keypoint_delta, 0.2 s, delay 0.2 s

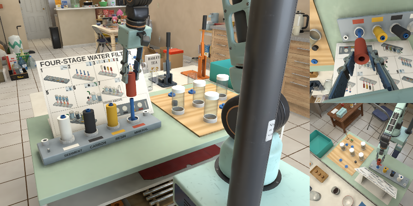R -95 265 876, -17 96 20, -74 1 -67, 36. Base. Camera 483, -1 39 92, 100 2 0

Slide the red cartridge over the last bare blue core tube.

R501523502492500492506499504
